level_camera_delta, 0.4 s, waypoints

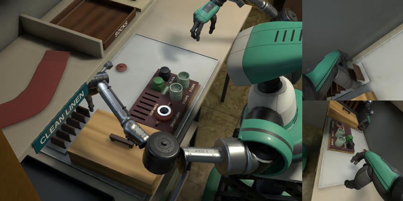R 226 908 1159, -1 100 0, -83 0 -55, 62, tips 15 8 124, 24 85 125, 6 85 125, -10 40 66, -22 39 59. L -263 982 828, 0 100 0, 90 0 -44, 50, tips 15 -2 125, 15 -92 126, 6 -44 74, -10 -40 66, -22 -39 60. Base. Camera 1866, 0 76 65, 100 0 0

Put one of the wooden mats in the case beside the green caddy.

R500500500500500500501t500500500i500500500m500499500r500500500l500500500 L500515500501500500501t500500500i500500500m500500500r500500500l500500500 B500500500
